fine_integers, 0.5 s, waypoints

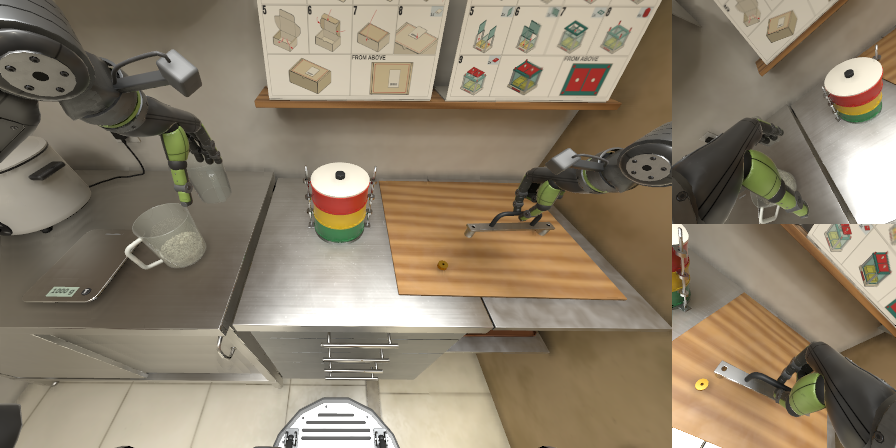R 470 -394 203, -1 1 -100, 100 -4 -1, 0, tips 15 36 124, 17 56 124, 6 45 63, -10 43 56, -22 42 51. L 433 231 317, 0 0 -100, -100 0 0, 96, tips 15 12 123, 21 -106 124, 4 -106 125, -13 -107 122, -28 -104 102. Base. Head 0 46. Camera 103 5 543, 70 0 -72, 0 -100 0
46979,-39450,20289,-22584,-21636,-61,0,1484,3608,12358,1683,5576,12447,633,4508,6312,-1007,4311,5571,-2203,4220,5054,43263,23094,31739,-22220,22190,-29,9600,1504,1200,12308,2110,-10566,12424,398,-10619,12530,-1254,-10691,12154,-2814,-10436,10222,0,0,0,5,7997

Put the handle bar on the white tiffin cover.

53735,-22060,26490,-22420,-21822,-137,0,1603,4806,11957,1823,4496,12004,630,4514,6309,-1019,4335,5560,-2166,4221,5044,43222,23125,31686,-22219,22193,-17,9600,1501,1195,12310,2112,-10563,12425,398,-10617,12531,-1257,-10692,12153,-2817,-10435,10224,-3,11,0,8,7999
